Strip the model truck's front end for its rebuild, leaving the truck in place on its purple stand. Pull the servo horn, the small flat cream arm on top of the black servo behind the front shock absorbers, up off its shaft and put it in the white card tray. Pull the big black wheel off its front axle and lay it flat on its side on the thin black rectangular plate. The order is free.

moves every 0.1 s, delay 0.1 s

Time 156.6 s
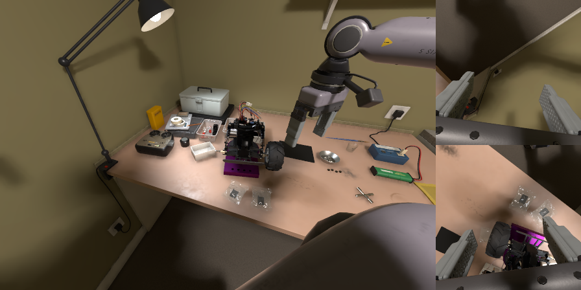C538 R562561334500600501410500456094e621511292 L378555285501600500410500456094e382517215

hold
R500502500 L500502500
R500509500e500509500 L500509500e500509500
R500517500e500518500 L500517500e500518500
R500523500e500523500 L500523500e500523500
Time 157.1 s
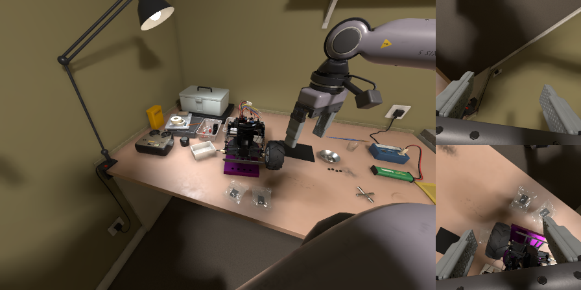C538 R562562334500600501410500456094e621512292 L378556285501600499410500456094e382517215

R500526500e501524500 L500526500e499524499
R500525500e501523500 L500526500e499523499
R500522500e500521500 L500522500e500521500
R500521500e500521500 L500520500e500520500
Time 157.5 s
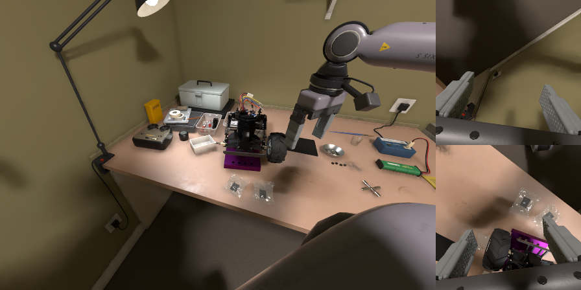C538 R562563334500600501410500456094e621511292 L378557285501600499410500456094e382516215

R500520500e500520500 L500519500e500520500
R500517500e500519500 L500517500e500519500
R500511500e499515499 L500512500e501516501
hold
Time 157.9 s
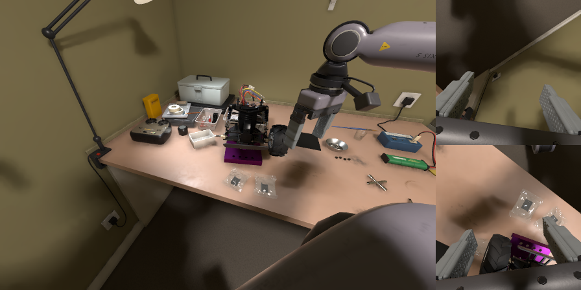C538 R562562334500600501410500456094e621511292 L378556285501600499410500456094e382516215

hold
hold
hold
hold
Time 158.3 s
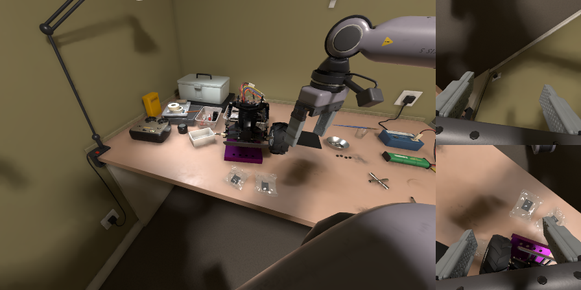C538 R562561334500600501410500456094e621512292 L378555285501600500410500456094e382517215

R502502504499503503462 L511504505502501497460
R505503508498506507500 L524507512504501493460
R509504512498509511500 L537510518505502489460
R511505515497511513500 L545512522506503487500
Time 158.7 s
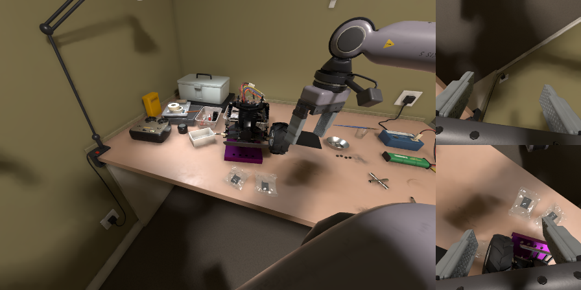C538 R564562337493600499408493461076e622514292 L384557289507600503410508457094e382518216

R511505516497512514500 L549513524507503486500
R510504517497512514500 L549513524508502485475e500509509
R510504517497512514500 L549513524508502485500e501508510
R511504517497512514500 L549513524508503485500e501511511
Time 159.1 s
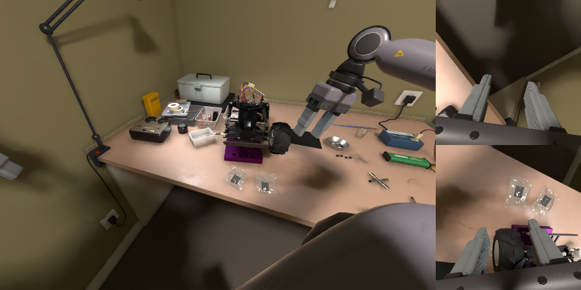C538 R568563344471596498407471479056e627528291 L405563299528595513413531463048e382522220

R511504517497512514500 L549513524508503485500e501514513
R511503517497512514500 L548512524508503485500e502514514
R511503518497513514500 L548511524508502485500
R512504518497513514500 L548511524508502485500
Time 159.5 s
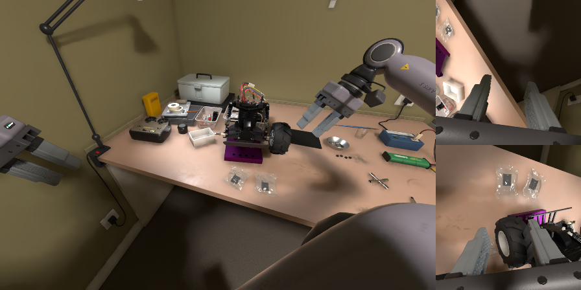C538 R574565352449586501414449500056e628548292 L429569311551583523422556472048e383528228

R511503518497512514500 L548512524508501486500
R511502518497512514500 L548511524508500486500
R512502518497512514500 L547511524508498486500e508519518
R512502518497512515500 L547511525509497486500e510518519
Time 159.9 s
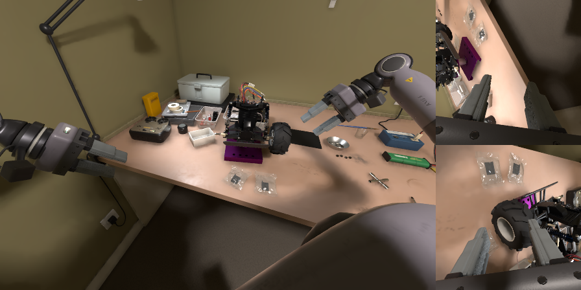C538 R579566360432573508429432517056e626557292 L450573321567567532435574480048e386537237

R512502519497512514500 L546511526509496486500
R511503518497513514500 L546510526508495486500
R508504516497513514500 L545510526508493486500
R505506515497512514500 L545510526508492487500
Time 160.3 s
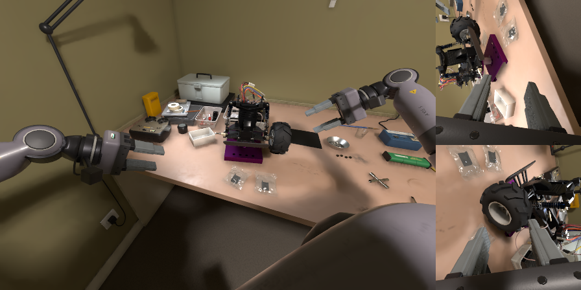C538 R583566367421559517447421530056e625561291 L467577331575551542451586485048e390544243

R500507513497512514500 L544510527508491487500
R496509511497512514500 L544509527507490487500
R492511508497512514500 L543509527507489487500
R489512507497513515500 L542509527507489487500
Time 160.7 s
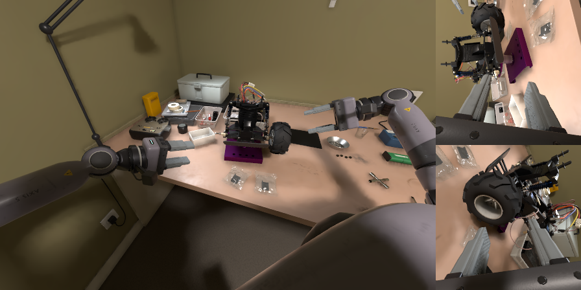C538 R582570373414540531475413543056e622574289 L489581344576528559473596489048e403557255

R486513505497513515500 L541510526507489487500
R485513504497512514500 L540509525507489488500
R488511503498509511500 L534507522507491490500
R491509503498507509500 L525505517505493492500
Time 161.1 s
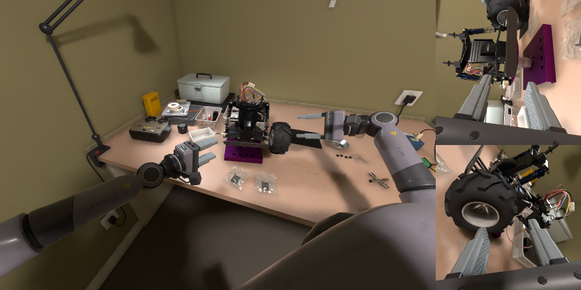C538 R577575374414526543498413549056e618584283 L504585353570510570490599495048e416567260

R495505502499504505500 L512504509
L504502503501498499500
hold
L500501500
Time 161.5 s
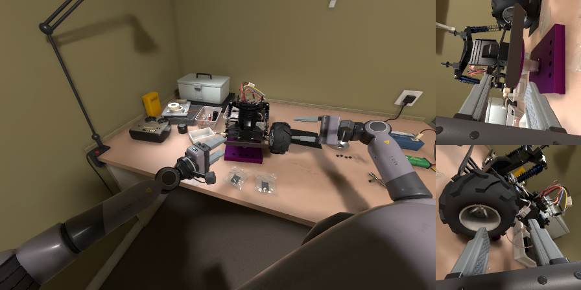C538 R575577375414521547506413550056e615589281 L509586357567504574496600498048e426576261

hold
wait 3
Le499495502
Le498491504
R496500500 L504502504e504492505
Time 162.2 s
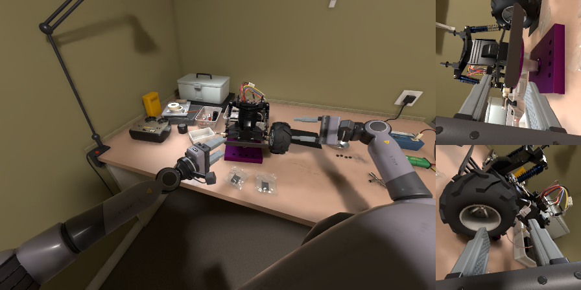C538 R575577375414521547506413550056e615588281 L509586357567504574496600498048e426576261

R489500501 L509504509
R484499502 L515506514
R482499502 L517506518
R482499502 L517504519
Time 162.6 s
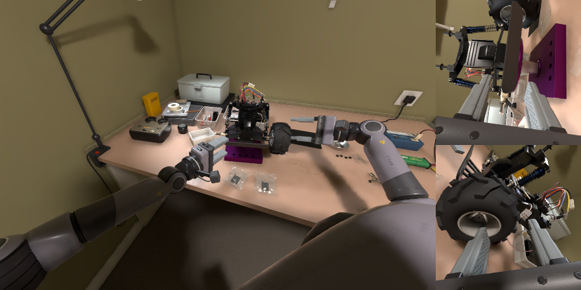C538 R571577375414521547506413550056e615589281 L512588360567504574496600498048e430570265

R483499502 L516502518
R489500501 L510500512
R495500500 L504500505
hold
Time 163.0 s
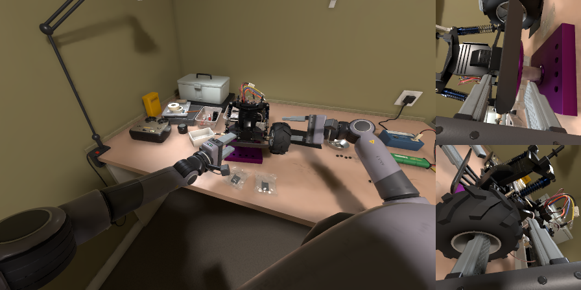C538 R564577376414521547506414550056e613590282 L519589367567504574496600499048e443562271

R500500500500500500460 L500501500500500500460
R501500500500500500460 L500500500500500500460
R501500500500500500460 L500500500500500500460
R500500500 L500500500500500500460
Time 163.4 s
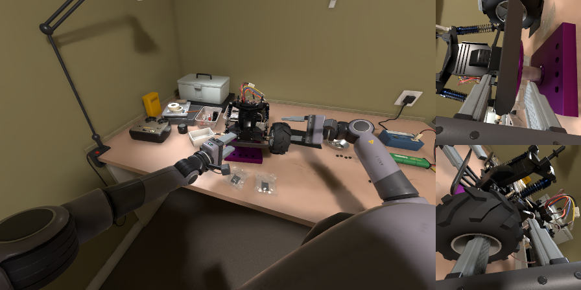C538 R564577376414521547506414550056e613590282 L519589367567504574496600499046e443562271

R500501500500500500490 L500504500499500501490
R500501500500500500490 L500504500499500501490
R500500500500500499490 L500504500500500500490
R502500500
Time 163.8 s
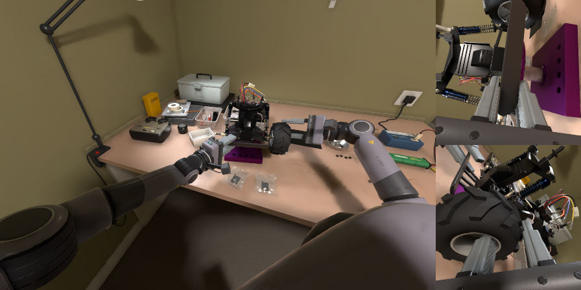C538 R565577376414520547507413550039e613590282 L519588367567504574496600498026e443562271

R505501500
R510501499 L499503500
R514501499
R518500499
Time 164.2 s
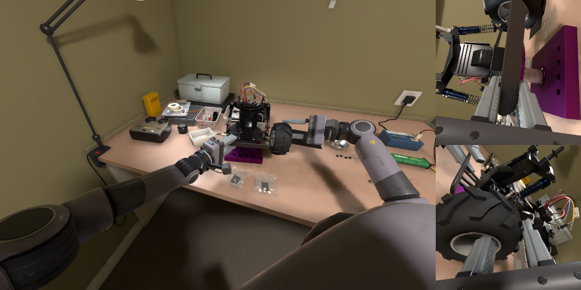C538 R566577376414520547506414550039e613590282 L520588367567504574496600498026e444562271

R522500500
R526500500
R520501498
R512500498
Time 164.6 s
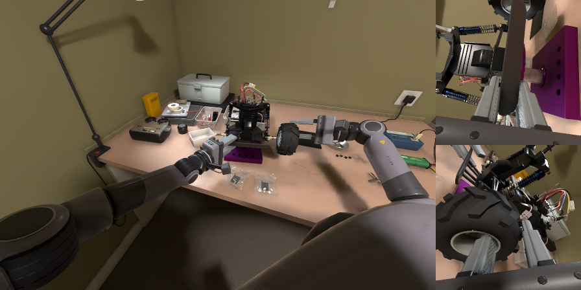C538 R573577375414521547506413550039e615589281 L519588367567504574497600498026e443562271

hold
hold
hold
hold
R510497499500499496500
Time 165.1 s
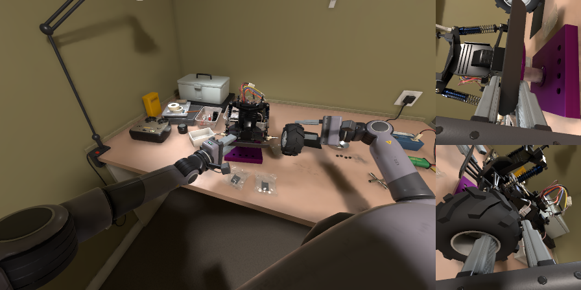C538 R576577375414522547506413550039e616588280 L519588367567504574497600498026e443562271

R519495500500498491500
R520497506500497487500
R516501512501496483500
R513503517501495481500
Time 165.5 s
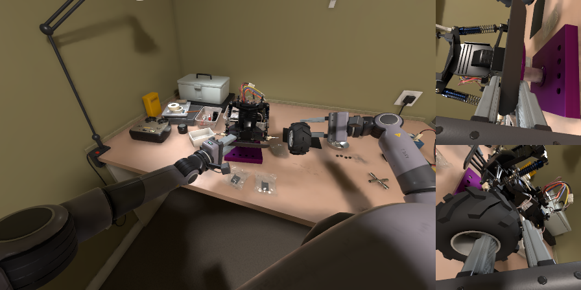C538 R582576375416531545494413549039e619582283 L519588367567504574497600498026e443562271

R511505518501495481500
R510506519501496481500
R510506519501496481500
R510506520501496482500
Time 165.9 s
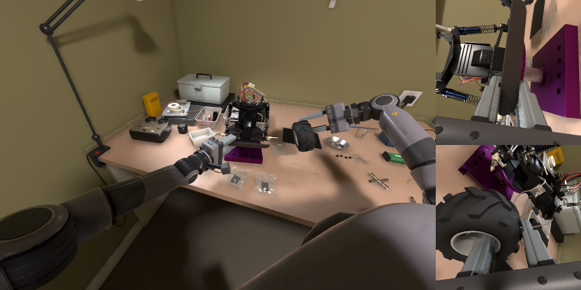C538 R587578384427556539463419546039e622565294 L519588367567504574497600498026e443562271

R510506519501496482500
R509507519501496481500
R509507519501496481500
R507508520501496481500
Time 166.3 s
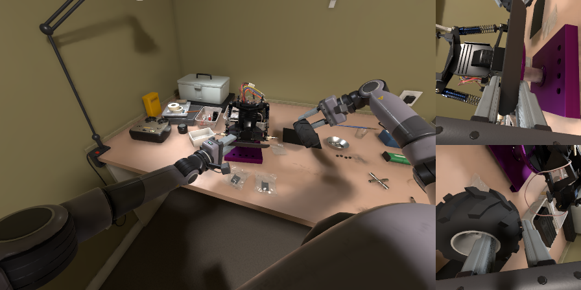C538 R592582392443574536439433542039e616560304 L519588367567504574497600498026e443562271

R506508520501496481500
R505509519501495481500
R505510519501495481500
R505511519501496481500
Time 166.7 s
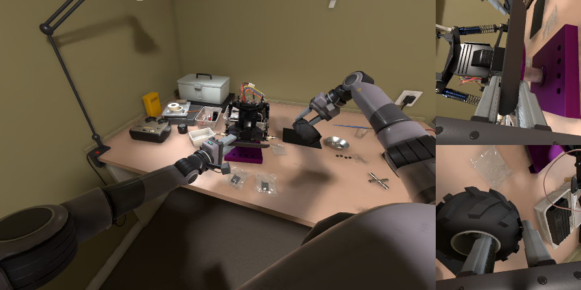C538 R594585399461585534422449537039e609557311 L519588367567504574497600498026e443562271

R504511519501496481500
R504511519501496481500
R504510520501496481500
R505510520501495481500
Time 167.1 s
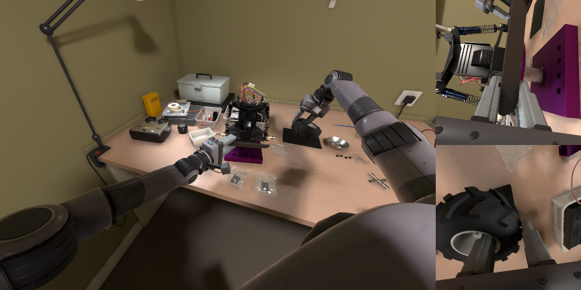C538 R597590407484593533409473531039e599554319 L519588367567504574497600498026e443562271

R504511518501495482500
R503515513501496485500
R502518507501498489500
R501514503501499494500
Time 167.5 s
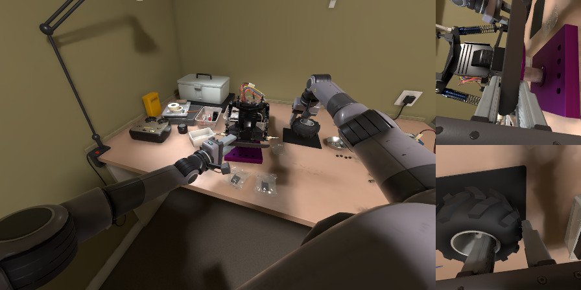C538 R598596415506594534403497525039e588550324 L519588367567504574497600498026e443562271

hold
R500500500
hold
R500501500
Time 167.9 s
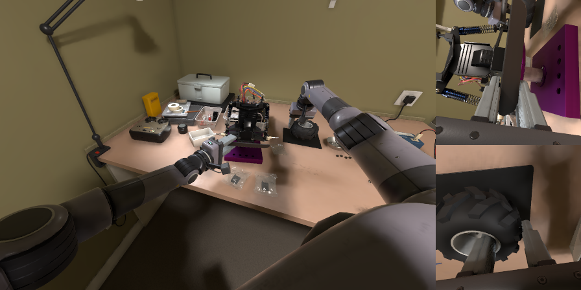C538 R599599415511593535403502524039e588552324 L519588367567504574497600498026e443562271

R502509499499500499500
R503517498
R502517499
R501512500500500500517
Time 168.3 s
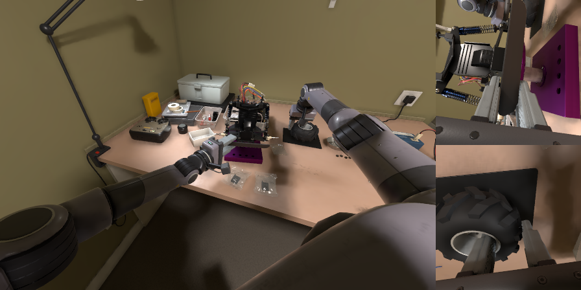C538 R600604415512593534403503524039e587554324 L519588367567504574497600498026e443562271

hold
R500505500
hold
hold
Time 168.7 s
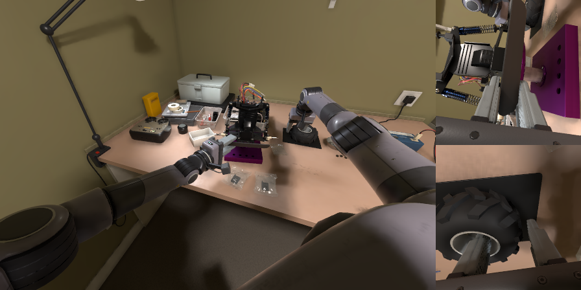C538 R600606415511593535403503524056e587554324 L519588367567504574497600498026e443562271

hold
R500489500
R498478499500500500470
R491467495498500501500
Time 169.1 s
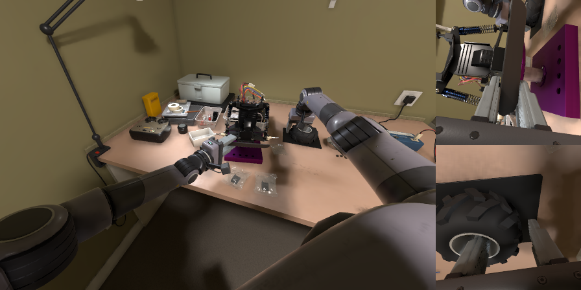C538 R600603415511593535403503524056e588553324 L519588367567504574497600498026e443562271

R481461490497500501500
R473459485496500501500
R469460481495500502500e503495500
R467461481495500502500
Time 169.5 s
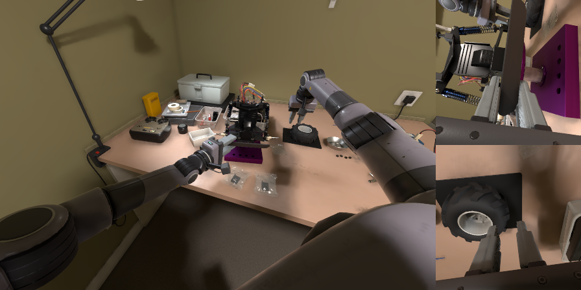C538 R593589411510594531403503524026e591551323 L519588367567504574497600498026e443562271

R466462481494499502500
R466462481494499502500
R465461481495500502500e490481506
R464463482495500502500e490475504 Le500503500
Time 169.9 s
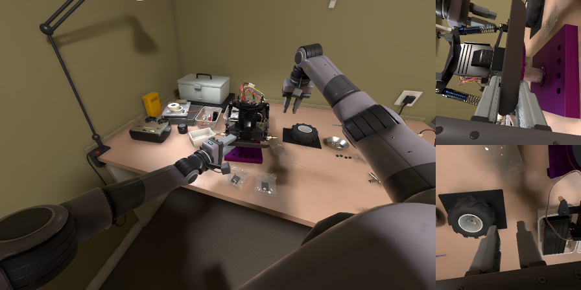C538 R579571402507597524403502523026e589547324 L519588367567504574497600498026e443562271

R462466484494500502500e485472504
R456476490494500502500e475473506
R450487496494500502500e465478506
R447498501495500502500
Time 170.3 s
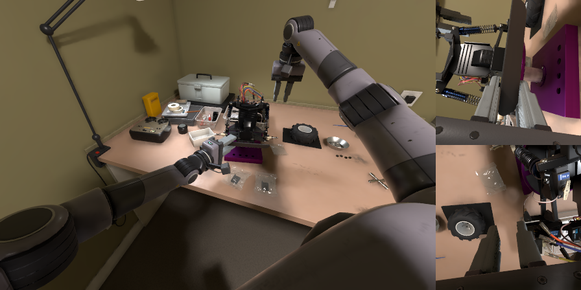C538 R562557395505599516403501523026e582536326 L519588367567504574497600498026e443562271

R448505504496500502500
R457510505
R470512504
R485509503
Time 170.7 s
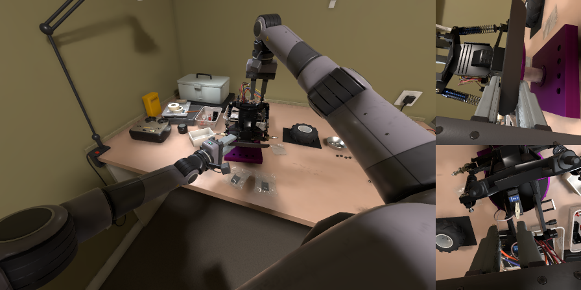C538 R539559396503599510403500523026e562530328 L519588367567504574497600498026e443562271

hold
hold
hold
hold
R500501501499500500500
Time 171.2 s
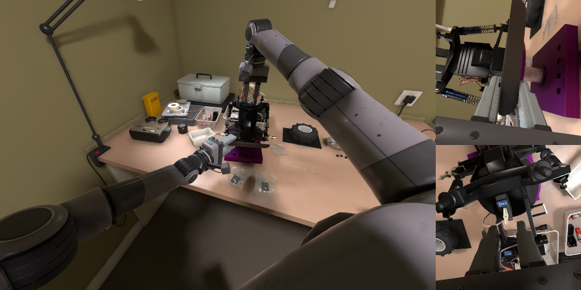C538 R536560397502599511403500523026e561531328 L519588367567504574497600498026e443562271

hold
hold
hold
R502508501500502500500
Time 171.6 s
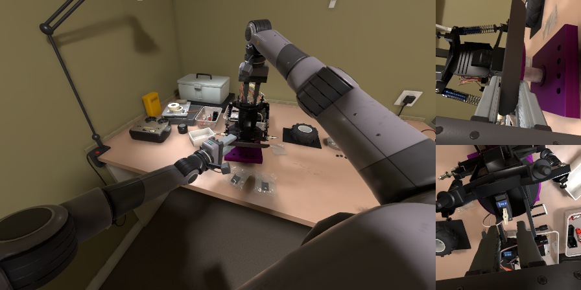C538 R536561397503599510403500523026e559530328 L519588367567504574497600498026e443562271

R503517502500504500500
R504526502500505500500
R502528501500506500500
R502524501
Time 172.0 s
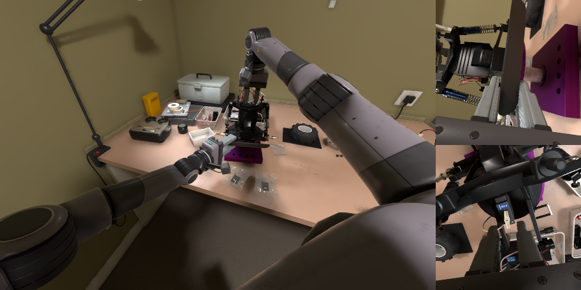C538 R537567397503599510404500527026e562534329 L519588367567504574497600498026e443562271

R500517501
R500509500
hold
hold
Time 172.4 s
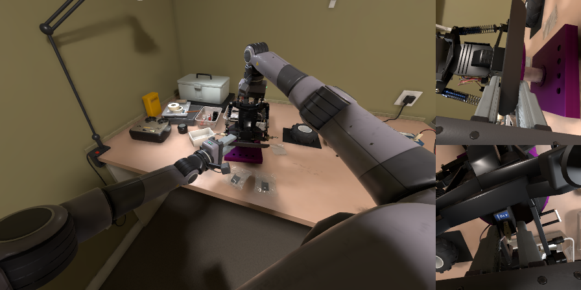C538 R538575398503599510405500531026e564539329 L519588367567504574497600498026e443562271

R500500500500500500474
hold
hold
hold
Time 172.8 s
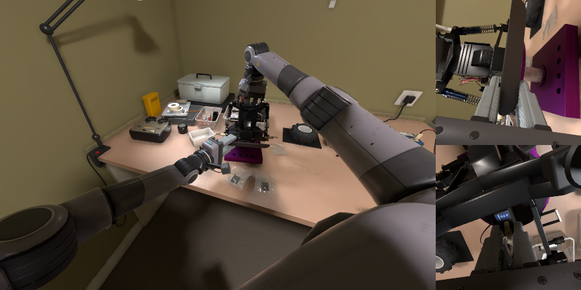C538 R538574397503599510405500531009e565539329 L519588367567504574497600498026e443562271

hold
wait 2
R500498501
R500496501
R500494501
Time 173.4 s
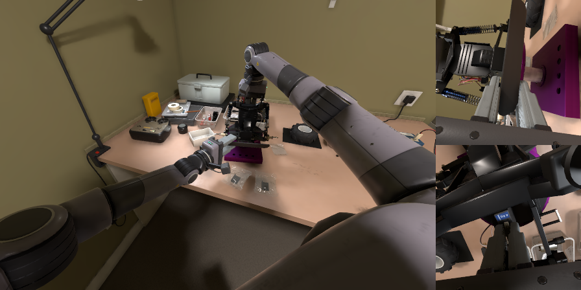C538 R538574397504600509405501531008e564538329 L519588367567503574497600498026e443562271

R500493500
R500492500
R500492500
R500495500
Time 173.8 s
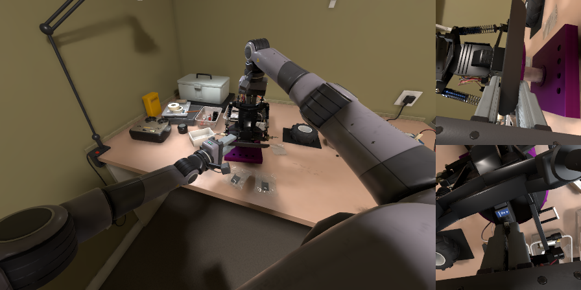C538 R538571398503599510405500531008e564537329 L519588367567503574497600498026e443562271

hold
hold
hold
R499488501502500501500 L499504500500499501522
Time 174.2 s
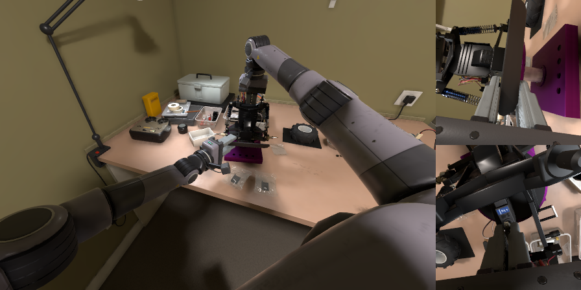C538 R538570397503599510405500531008e563536329 L519588367567503574497600498026e443562271

R495478503505499501500
R482481504508494500500
R467493506510488498500
R458500506510485498500 L499502501500500501500
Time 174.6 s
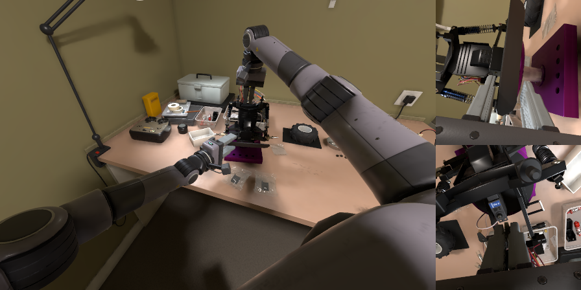C538 R533563399502598518403498525008e563534329 L519589367567504574496600498048e443562271

R456503506510485498500 L500499500
R457504506510485498500
R456505506510484498500 L498501499
R457506506510485498500 L492501491
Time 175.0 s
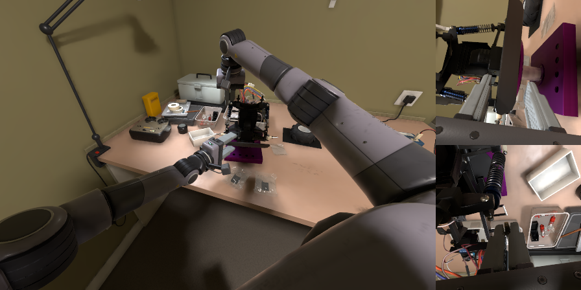C538 R514564401500594533400499502008e556535328 L519589367567504574496600498048e443562271

R459507505510485498500 L484499482
R465510502508487498500e486511498 L479497477e463531480
R473514500507489499500 L480496475e471544472
R478517500506491499500 L480496474501501500500e482551465
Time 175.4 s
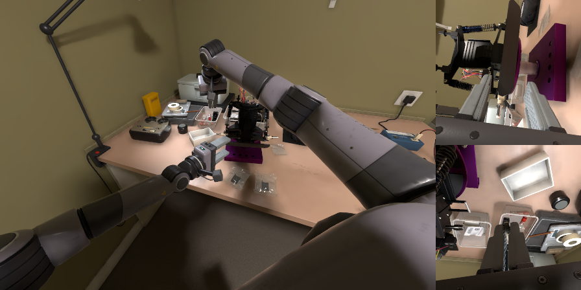C538 R498568402495589545402503482008e549538327 L512589360566505575496600497048e432570266

R478525499506490499500 L475492470e485550460
R474536496508488499500 L466489466
R476545495508487498500 L463487463
R479547495507488498500 L465486461
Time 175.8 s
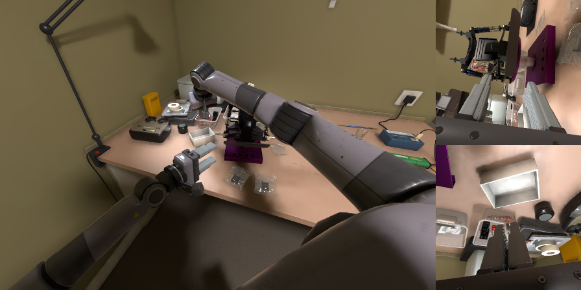C538 R486583401488583554407509464008e548549327 L497585344567505574495600498048e420592245

R485541499505492499500 L471488466
R492533504 L478490473
R498520505 L487493484
L495497494
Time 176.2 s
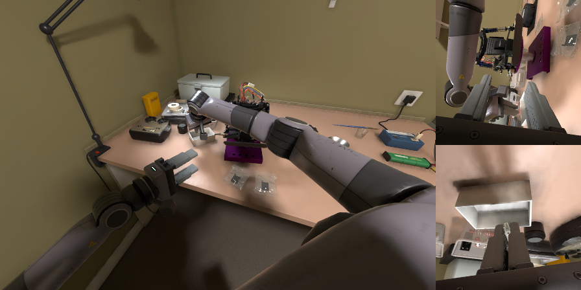C538 R482597402485581556410512459008e547555326 L488581332567505574495600498048e412594235

R500501500
hold
hold
R501505503
R502513506
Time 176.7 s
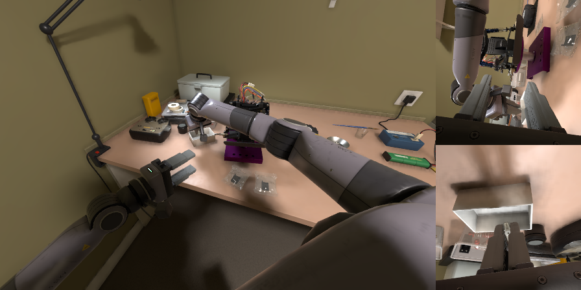C538 R482598402485581556410512459008e546556325 L487580332567505574496600498048e410594234

R502522509
R500525510
R498522508
R498515505501499500510
